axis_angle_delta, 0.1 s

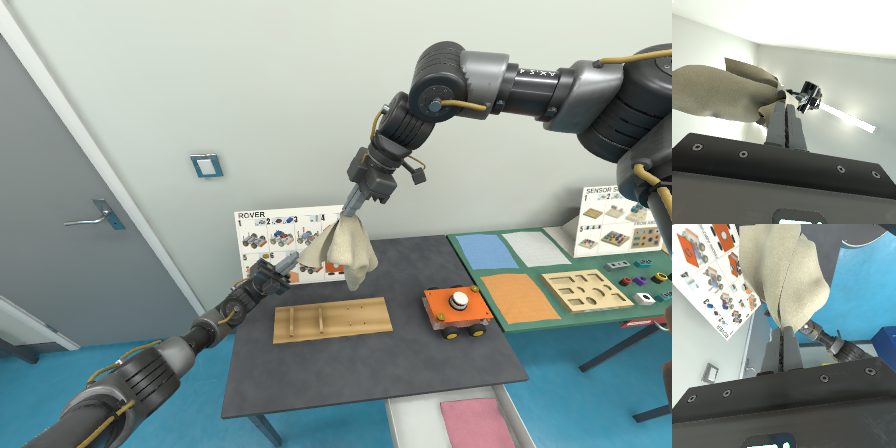R 564 -73 1289, 3 43 -90, -99 -12 -10, 2. L 594 59 1109, 16 -78 60, 1 61 79, 2. Base. Head -5 42. Camera 133 -7 1639, 74 -6 -67, -9 -100 0

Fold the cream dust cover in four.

right position: 0.0 -0.1 0.1; gripper: 0.6
left position: 0.0 0.4 -0.5; rotation: 0.96 0.02 0.27 2.0; gripper: 0.0
base: 0.0 0.0 0.0
